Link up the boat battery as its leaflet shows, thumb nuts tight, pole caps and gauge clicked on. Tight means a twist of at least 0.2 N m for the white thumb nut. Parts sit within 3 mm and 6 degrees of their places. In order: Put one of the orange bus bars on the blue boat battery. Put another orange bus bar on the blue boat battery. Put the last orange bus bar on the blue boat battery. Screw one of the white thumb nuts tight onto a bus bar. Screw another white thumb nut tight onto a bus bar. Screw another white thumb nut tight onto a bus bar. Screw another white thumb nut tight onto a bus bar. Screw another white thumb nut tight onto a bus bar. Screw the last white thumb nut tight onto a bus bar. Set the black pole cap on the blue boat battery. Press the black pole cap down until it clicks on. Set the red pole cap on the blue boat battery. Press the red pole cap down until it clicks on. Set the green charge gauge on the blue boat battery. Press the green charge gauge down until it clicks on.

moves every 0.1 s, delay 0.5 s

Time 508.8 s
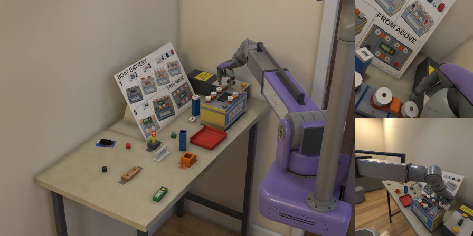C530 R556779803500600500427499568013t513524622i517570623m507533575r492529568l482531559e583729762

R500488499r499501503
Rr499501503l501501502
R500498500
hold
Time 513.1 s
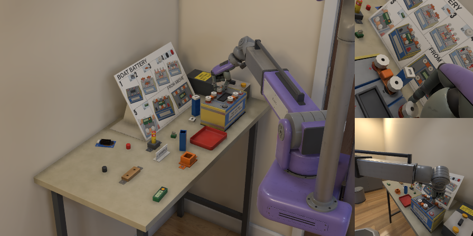C530 R550779793500600499401500512002t512531621i518563623m507532575r491529569l483530559e582729768

R500499501500504500500
R500499501500504499500t511530486i504473490m500500499
R500499501500503499500i505473490
R500499500500503500500
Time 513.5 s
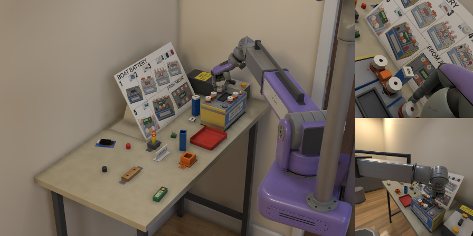C530 R550779792500600499401500517002t512531622i517563622m507532571r492529565l483531557e582729767

R500499500500504500500t511530485
R501499500501504500500
R501499501501503500500
R501499502500503500500t505530485i505472489
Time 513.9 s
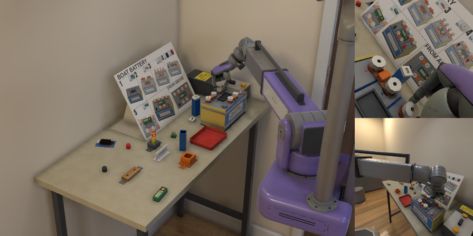C530 R550779793500600500402501521002t513531622i518563623m507532570r492528565l483531556e581728766

R501499502500503500500t505531484i506471488
R501499502500503500500i506470488
Rt505532483i505469487
Rt505534482i506468486
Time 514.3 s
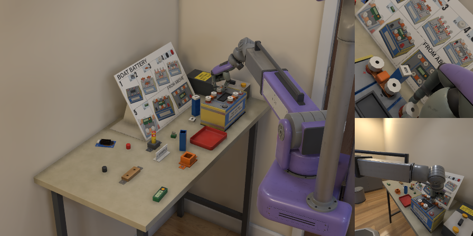C530 R549779792500600500403500525001t518532621i516563622m507532570r492528565l483531556e581729764

hold
Rt504526488i504475491
Rt501509497i500491498r500500499
Rt500499500i501500500r500500501
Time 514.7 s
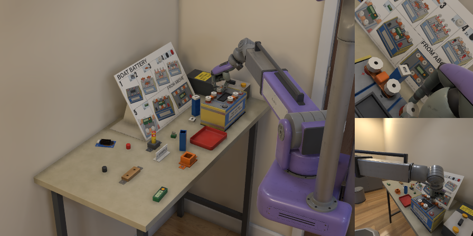C530 R549780792500600499404500528001t518532621i516563622m507532570r492528565l483531556e581729764

Ri501500500r499500500
Ri501500500r500500499
Rt500500499i500500499r500500499
Rt500498500i500502500
Rt499497499i499502500
R500498499t499497499i499502500
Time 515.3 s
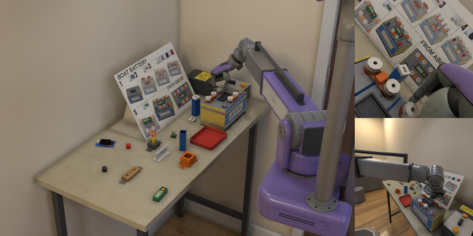C530 R549779793500600499404500529004t518529622i517565623m507532570r492528566l483531557e581729764

R500494499t499498500m500500503r500500502l500500502
R500489499t499497501i500503500r500500505l500499505
R500486499t498498501i499503500m500502508r500502509l500500509
R500487499i499502501m500501509l500500506
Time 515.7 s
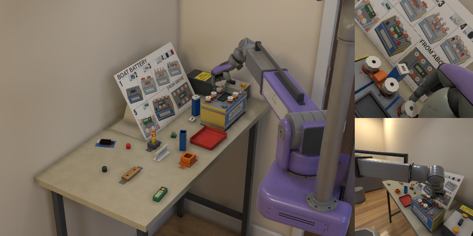C530 R550779793500600499404500529007t518528621i516567623m507532570r492528565l483531557e581729764

R500492499i499500500m499503511
Rt499500500i500499500m499502506r499501504l499502506
Rm500503505
Rm500501503l500501505
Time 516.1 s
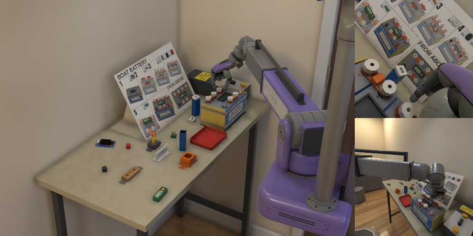C530 R550776793500600499404500529012t517524622i516570622m507532573r492529571l483530561e581725764

R499498498t500501500i500501500m500501504
R496491495
R490483489t500506499i500496500m500500499r500500498l501500500
R480484478t500501500i500501500m500501500r500500499l500500501
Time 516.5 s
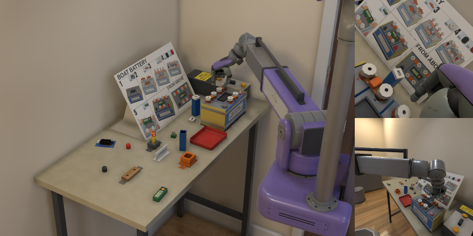C530 R550774793500600499404500529014t515524622i515570623m506535583r491531577l482532568e581724764

R470490468i499500500
R463497461500501500500i499500500m500500501
R460502458500502500500i500499500l500501501
R459506457
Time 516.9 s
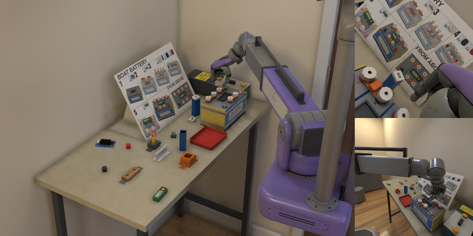C530 R548770791500600499404500529013t515526622i515570623m506536587r491531578l482532570e580721762

R460509458500501501500
R460510457500502501500
R460510457500502500500
R460510457500502500500
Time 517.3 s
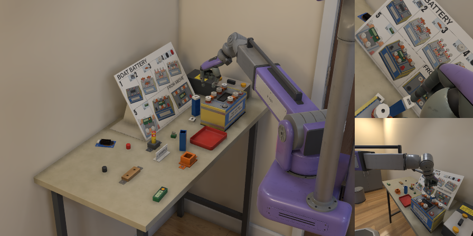C530 R532769775501600500405501530012t515526622i515570623m506536587r491531578l482532570e567719746

R460510457500502501500
R460510457500502501500
R459510458500502500500
R460510459500502500500
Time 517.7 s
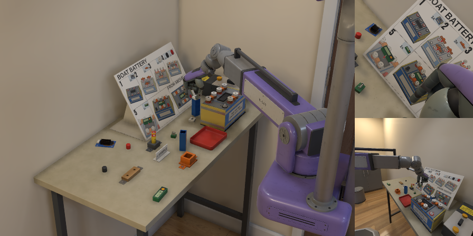C530 R514773757501600500406501533012t515526622i515569623m506536587r491531578l481532570e553723729

R460510458500502501500
R461510458500502501500
R461509458499502501500
R460509458499502501500
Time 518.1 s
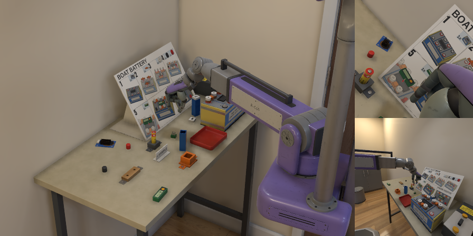C530 R496778738501600500407501536012t515526622i515569623m506536587r491531578l481532570e538727711

R460510458500502500500
R461510458500502500500
R460510458
R460510458500501501500
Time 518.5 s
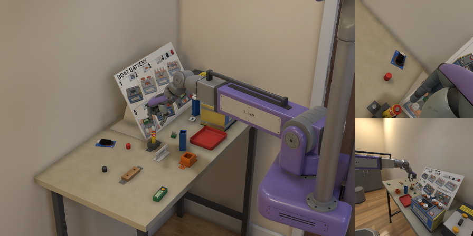C530 R479783720500600500408500539012t515526622i515569623m506536587r491531578l481532570e524731695

R461509459500502501500
R466509463
R470510468
R478510476
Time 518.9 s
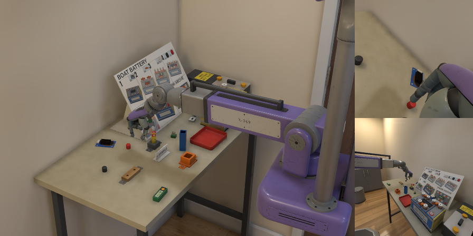C530 R461787702501600500409501542012t515526622i515569623m506536587r491531578l481532570e508735680

R485510484
R492509491
R496507495
R499503498
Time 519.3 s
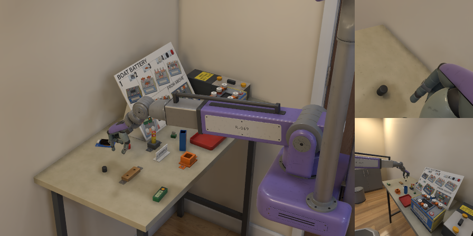C530 R445792685501600500410500543012t515526622i515569623m506536587r491531578l481532570e494739667

hold
hold
hold
hold
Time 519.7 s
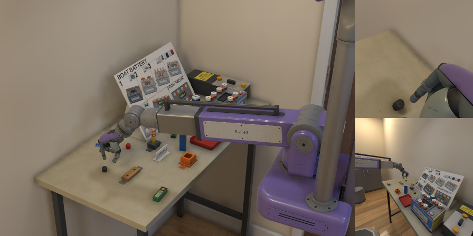C530 R440796680500600500410500543012t515526622i515569623m506536587r491531578l481532570e490743663

R502499502
R502499502500501500500
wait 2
R495502502
R489505504
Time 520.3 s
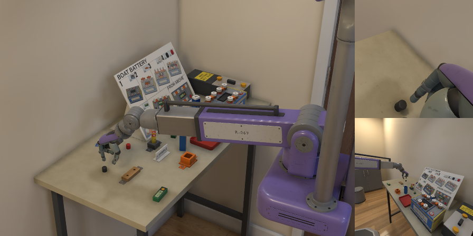C530 R440797680500600500410500543012t515526622i515569623m506536587r491531578l481532570e490743663

R488511504
R491516503
R496516502
R500514501
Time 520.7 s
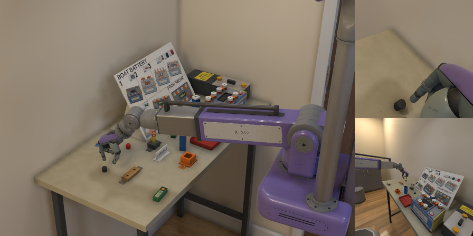C530 R439797681500600500410500544012t515526622i515569623m506536587r491531578l481532570e489743663

R501510500
R501506500
R501502500
hold
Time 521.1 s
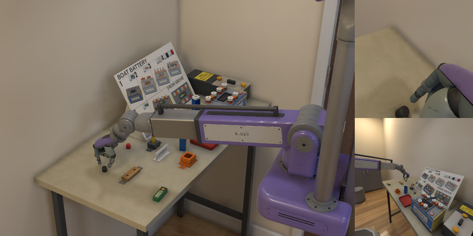C530 R435803682500600500410500544012t515526622i515569623m506536587r491531578l481532570e484749664

Rt500501500
Rt500504500i500497500
hold
Rt499504501i500496500
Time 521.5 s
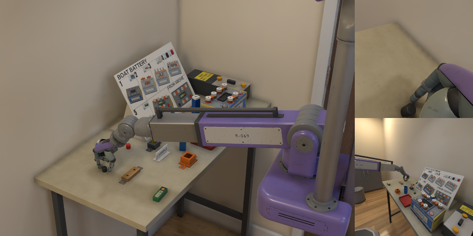C530 R435807682500600500410500544012t515526622i515569623m506536587r491531578l481532570e484751664

Rt500504500i501496499
Rt500504500i501495499
Rt500505500i500498500
Rt500501500i499505501
Rt500505498i500499500m500500499r500500498l501500499
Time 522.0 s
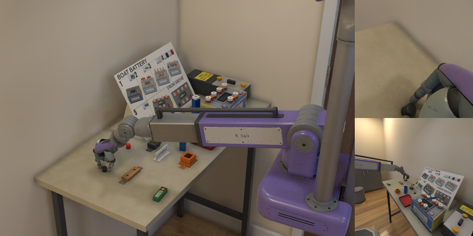C530 R435807682500600500410500544007t515530622i515566623m506536587r491531578l481532570e484751664

Rt501510496i501493499m500498496r501499496l502499496
R501498501t501514495i502486497
R501493501m500498496r500499496l502499496
R501488500t501513496i502487497m500498496r500499496l501499496
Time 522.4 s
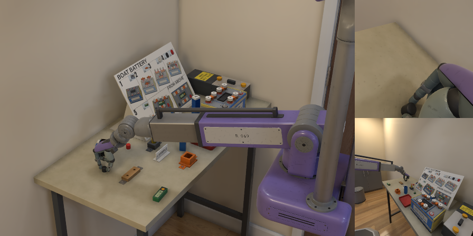C530 R435807682500600500410500544003t515533622i515565623m506536587r491531578l481532570e484751664

R501483500m500498496r500499496
R502482500m500499496r500499496l501500496
R501487500t502513495m500499496r500499496l501500496
Rm500499496r500499496
